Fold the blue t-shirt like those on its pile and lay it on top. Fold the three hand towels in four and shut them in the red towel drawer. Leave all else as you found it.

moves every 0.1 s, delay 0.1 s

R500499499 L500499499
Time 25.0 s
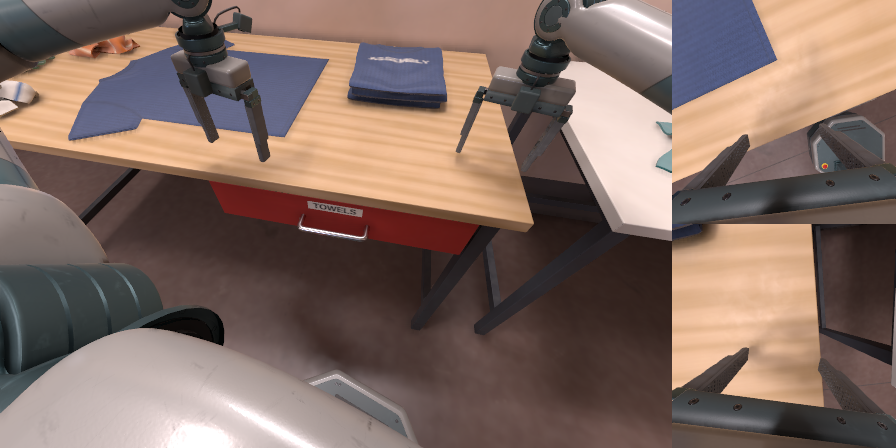C552 R587597375500600500588500453128e617540296 L449588372500600500588500453128e372533337 E528552

E510493
E536476
E569453
E597434
E607427
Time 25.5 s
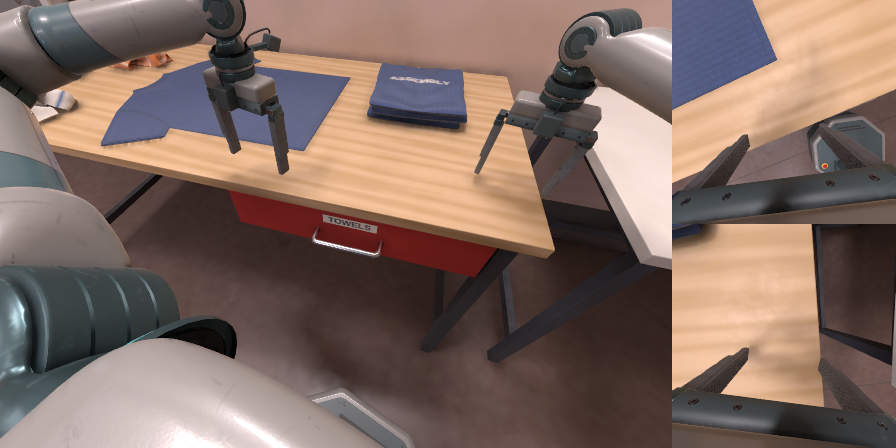C548 R603598364500600500583500444128e623541282 L464589376500600500583500444128e385535349 E534547

R500499498 E595435
E565456
hold
hold
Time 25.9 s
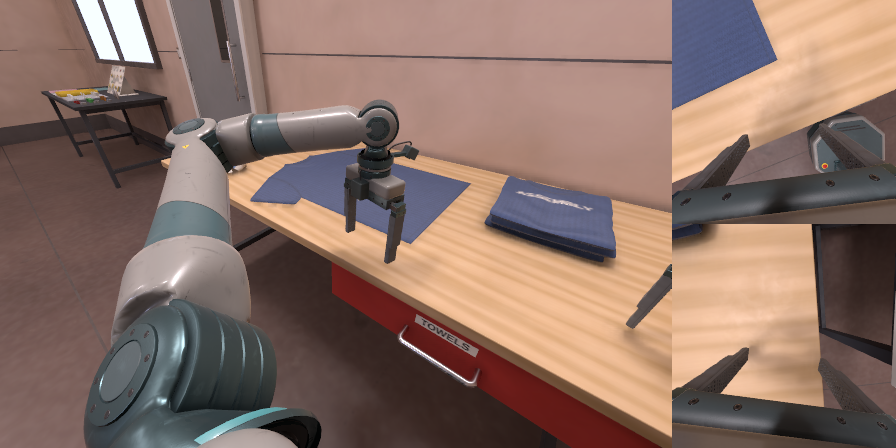C532 R646604310500600500554500416128e633547227 L524595376500600500554500416128e440540382 E557532

hold
hold
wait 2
E499500
E488500
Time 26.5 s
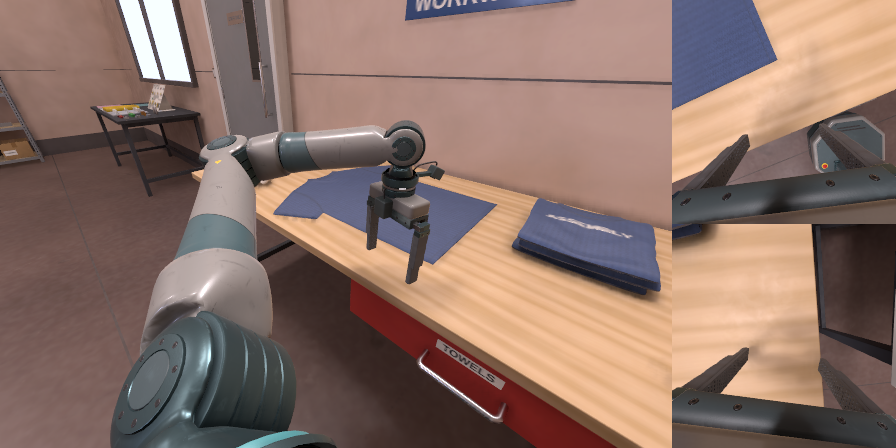C530 R650605303500600500550500413128e632547220 L531596374500600500550500413128e447541384 E560530

E466500
E435500
E404500
E375500
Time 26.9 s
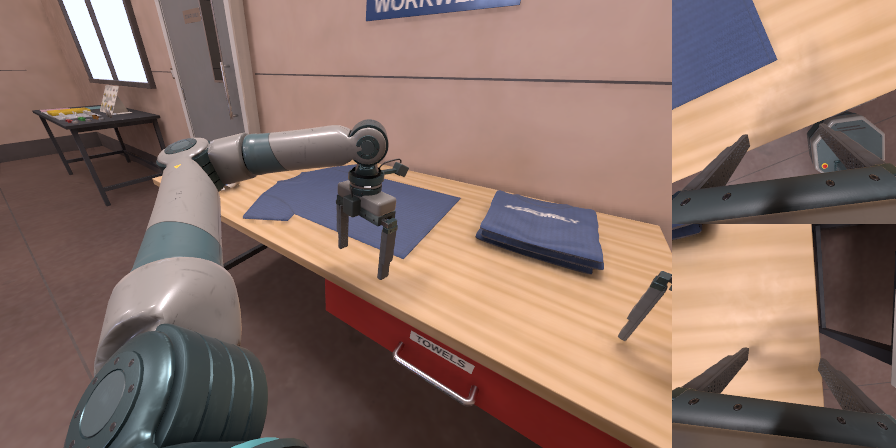C530 R637605325500600500563500422128e632547240 L508596377500600500563500422128e424541374 E551530

E353500
E338500
E333500
E336500
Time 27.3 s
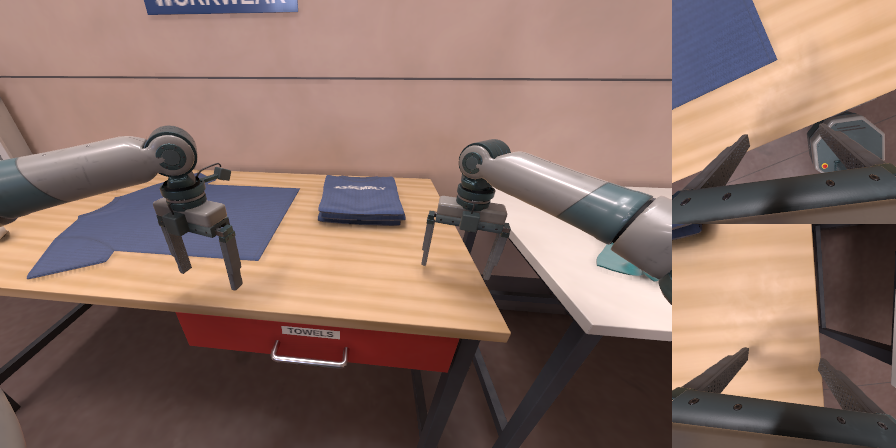C530 R558605385500600500596500471128e602547313 L422596355500600500596500471128e355541305 E517530

E348500
E368500
E396500
E429500
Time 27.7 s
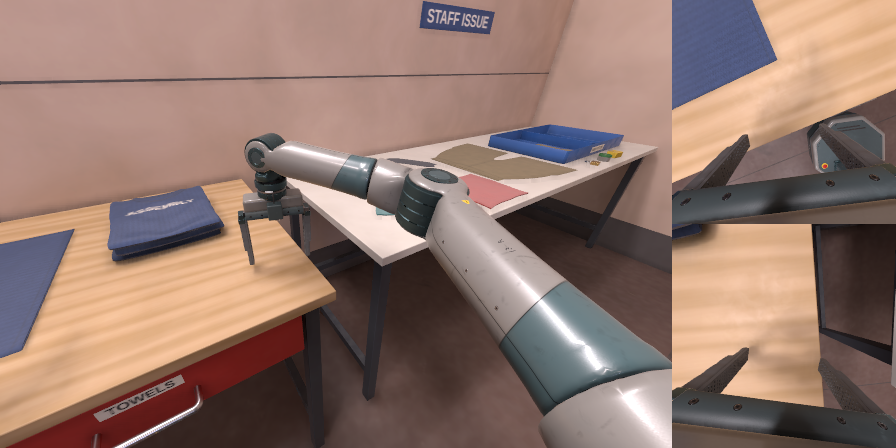C530 R455605389500600500594500533128e533547356 L363596285500600500594500533128e337541205 E481530

hold
hold
hold
hold
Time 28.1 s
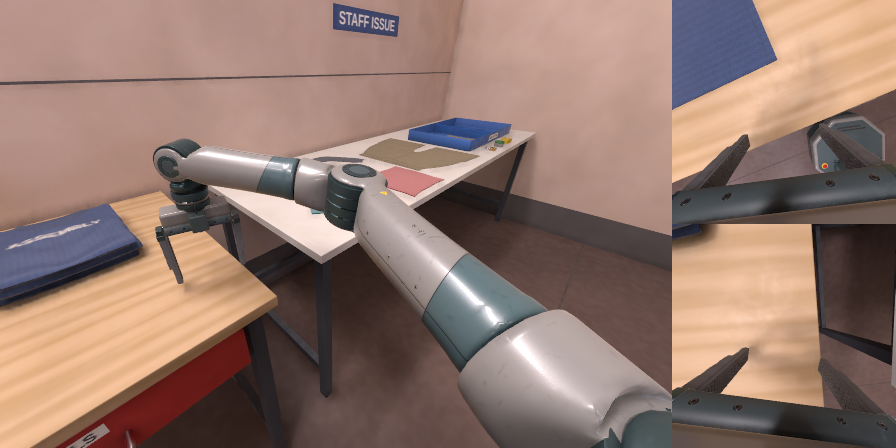C530 R427605378500600500587500550128e509547360 L355596259500600500587500550128e344541175 E470530

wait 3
R501498500 L502498500
R501495500e498498499 L502495500e500496502
R501491500e498493499 L502491500e500492502
R501486499e498488499 L501485499e500486502
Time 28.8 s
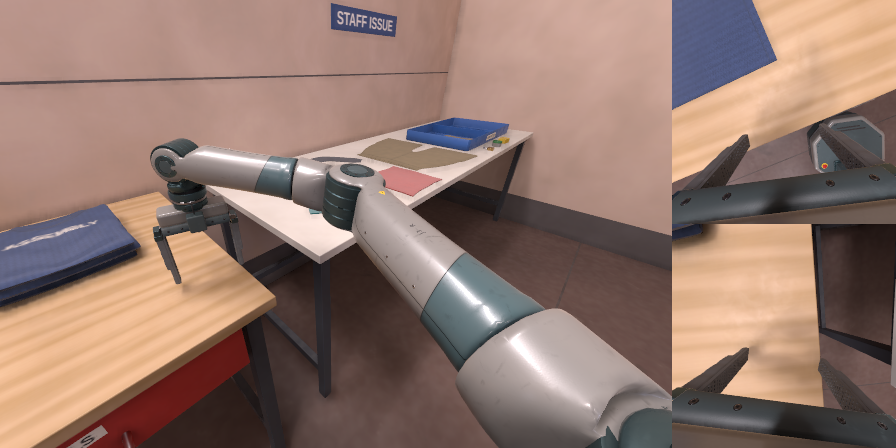C530 R426604378500600500587500550128e509548360 L355595258500600500587500550128e345541175 E470530

R502481499e498482499 L501480499e499481502
R502475499e498477499 L501475499e499475502
R502471500e498473499 L501471500e499471502
R501466500e497470499 L501466500e500468502
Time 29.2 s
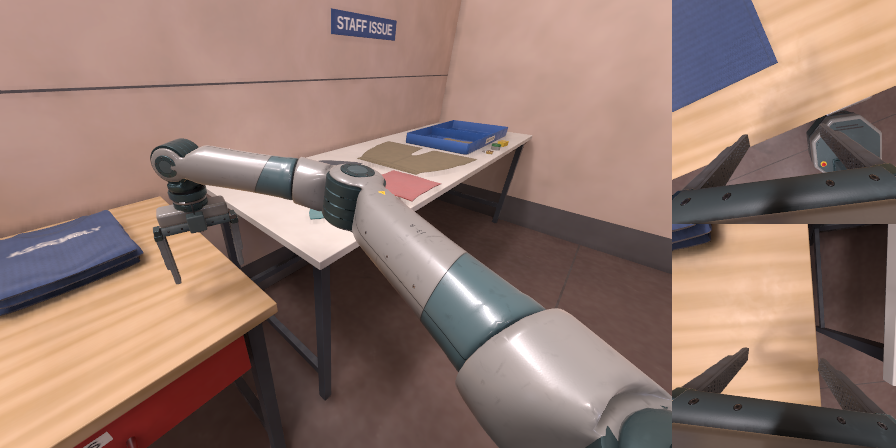C530 R426605378500600500587500550128e509549360 L355596258500600500587500550128e345542175 E470530

R501463500e497468498 L501463500e500468503
R501465499e497470498 L501465500e500470503
R501470499e497473499 L502470499e500473503
R501472499e497475499 L502472499e499473502
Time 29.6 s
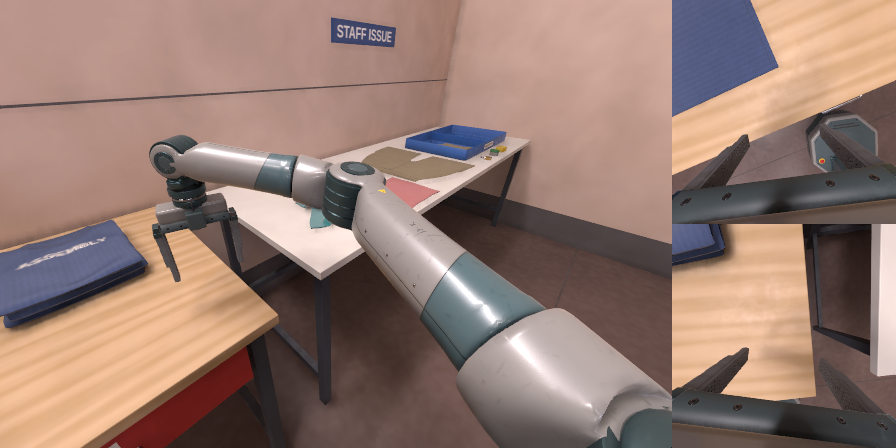C530 R426603378500600500587500550128e509547360 L355594258500600500587500550128e345541175 E470530

R501472499e497474499 L502471500e499472502
R501469500e497471499 L501468500e500469502
R502470499e498471499 L501469500e500470502
R502472500e498474499 L501472500e500473502
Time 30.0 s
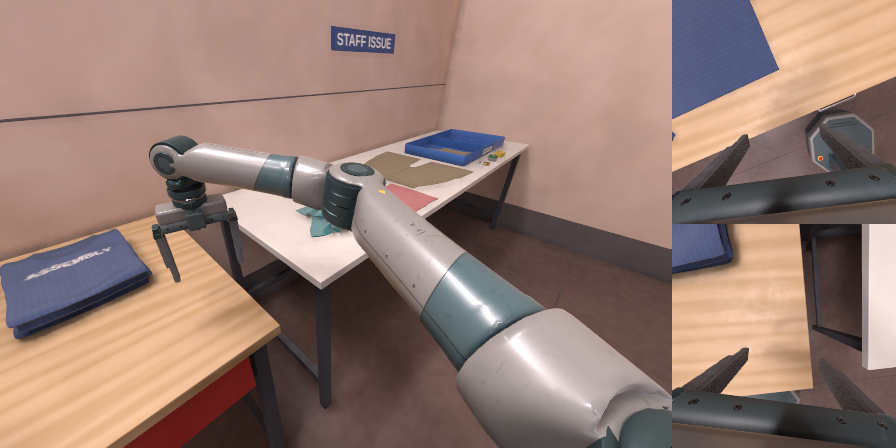C530 R426603378500600500587500550128e509548360 L355594258500600500587500550128e345542175 E470530

R502474499e498476499 L502474499e499475502
R501473500e497475499 L502473499e499474502
R501472500e497473499 L501472499e499471502
R501470499e497472499 L501470500e500470502
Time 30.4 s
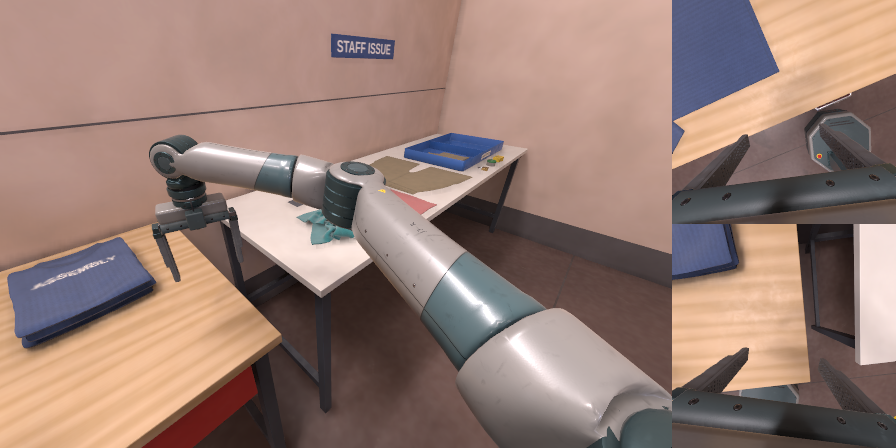C530 R426603378500600500587500550128e509548360 L355594258500600500587500550128e345542175 E470530

R502471499e497473499 L501471500e500471502
R502472499e497475499 L502471500e500473503
R502474500e497477499 L502474500e499475502
R501473500e497475499 L502473499e499474502
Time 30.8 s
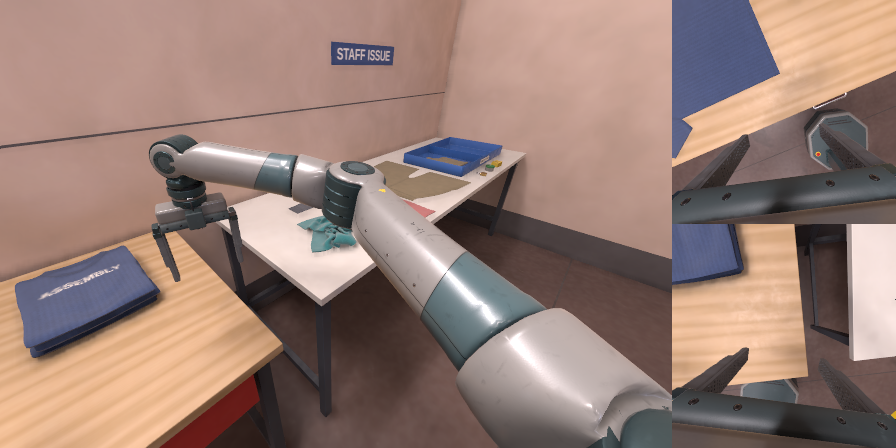C530 R426603378500600500587500550128e509547360 L355593258500600500587500550128e345541175 E470530

R501471499e497472499 L501470499e499471502
R501469499e497471499 L501469499e500469502
R502470499e497471499 L501469500e500469502
R502471499e497473499 L502471500e500472502
